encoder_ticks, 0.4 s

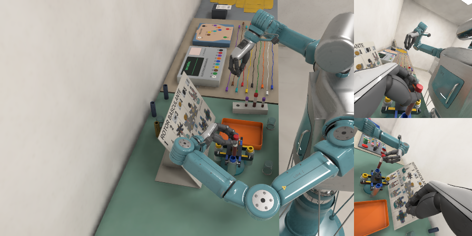R joints 91 50 -48 126 88 -86 32, 424 -139 302, 1 7 -100, 73 68 6, 0, tips 15 42 124, 24 51 126, 6 51 125. L joints 74 43 -57 78 142 -100 -12, 404 175 235, -86 -24 -46, -23 97 -8, 10, tips 14 -33 124, 24 -60 126, 6 -57 125. Torso joints 269. Base. Camera 376 916 1020, 22 -70 -68, -97 -25 -6
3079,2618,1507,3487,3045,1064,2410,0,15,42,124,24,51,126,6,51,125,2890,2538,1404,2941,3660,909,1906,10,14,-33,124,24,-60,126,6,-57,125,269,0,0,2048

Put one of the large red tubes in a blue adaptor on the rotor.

3079,2618,1507,3487,3045,1064,2410,0,15,46,123,23,48,125,6,49,124,2883,2529,1403,2915,3665,897,1897,0,17,-45,121,22,-50,122,6,-55,124,269,0,0,2048
